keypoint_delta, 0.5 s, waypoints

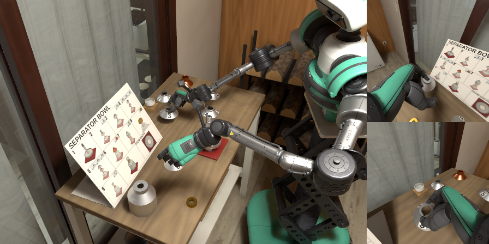R -80 963 1296, -65 76 -9, -15 -1 99, 24, tips 15 20 124, 15 73 125, 6 44 66, -10 41 59, -22 41 53. L -61 811 837, -39 77 50, 78 0 62, 34, tips 15 -13 124, 15 -80 125, 6 -43 74, -10 -40 66, -22 -39 59. Base. Camera 1846, -1 63 78, 100 2 0

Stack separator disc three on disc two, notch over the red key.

R558424462527499463512500426t501512498i502489498m500501497r500502497l500501498 L500500500504500503497500498t500501500i500500500m500500500r500500500l500501499 B500500500
